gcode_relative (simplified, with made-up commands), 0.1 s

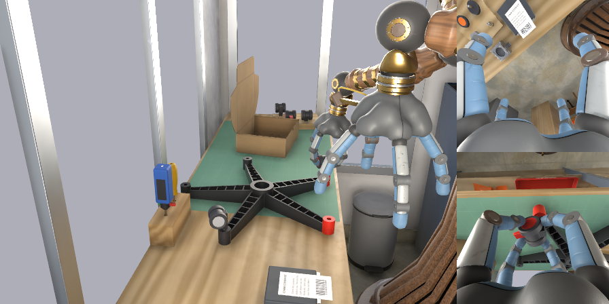R 428 -171 872, 15 -4 -99, 80 60 10, 50, tips 0 -35 178, 35 0 177, -1 35 177, -35 1 178. L 450 525 1126, 0 0 -100, 0 -100 0, 195, tips 0 110 179, 110 0 179, 0 -110 179, -110 0 179. Base. Camera 687 1234 1491, 6 -92 -39, -100 -5 -2

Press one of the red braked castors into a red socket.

T1 G91 G1 X-0.2 Y0.0 Z-0.9 A0.0 B0.0 C0.0 S36.6
T1 M100 (thumb) 0.0 -9.6 4.1
T1 M100 (index) 13.0 -0.1 6.0
T1 M100 (middle) -0.5 14.0 6.5
T1 M100 (ring) -14.0 0.5 6.5
